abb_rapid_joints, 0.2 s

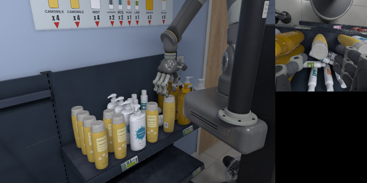R joints 35 22 40 127 -34 43 -96, 478 14 253, 2 2 -100, -29 96 1, 71, tips 0 -48 176, 30 46 178, 0 46 178, -30 46 178. Torso joints 891. Base. Camera -368 568 601, 86 -38 -33, -41 -91 -3
MoveAbsJ [34.7,22.2,40.2,127.2,-33.7,42.5,-96.4], vmax, fine, tool0;
g_MoveTo 71.2;
Set_thumb [0.0,-48.5,175.9];
Set_index [30.3,46.0,177.7];
Set_middle [0.0,46.0,177.8];
Set_ring [-30.3,46.2,177.9];
Set_torso [891.2];
Set_base [0.0,0.0,0.0];

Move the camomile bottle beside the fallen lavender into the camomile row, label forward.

MoveAbsJ [34.5,22.4,39.7,127.0,-34.3,43.3,-96.4], vmax, fine, tool0;
g_MoveTo 71.5;
Set_thumb [0.0,-48.9,176.0];
Set_index [30.3,45.9,177.9];
Set_middle [0.0,46.0,178.0];
Set_ring [-30.3,46.3,178.0];
